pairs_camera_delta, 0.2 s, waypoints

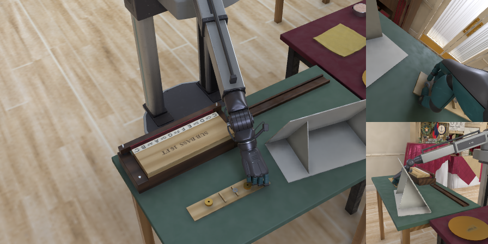R 263 205 1649, 8 71 70, 35 64 -68, 5, tips 18 30 104, 18 65 105, 6 36 87, -9 31 78, -18 32 70. Base. Camera 1334, -7 -70 -71

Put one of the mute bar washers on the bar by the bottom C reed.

position x=+0 y=+1 z=+2 rotation rx=+0.1 ry=-0.2 rz=+0.0 grip=-5 thumb thumb_x=+0 thumb_y=+5 thumb_z=+0 index index_x=+0 index_y=-4 index_z=+0 middle middle_x=+1 middle_y=+0 middle_z=+0 ring ring_x=+0 ring_y=+0 ring_z=-1 little little_x=+0 little_y=+0 little_z=+1 | base forward=+0 left=+0 turn_left=+0.0
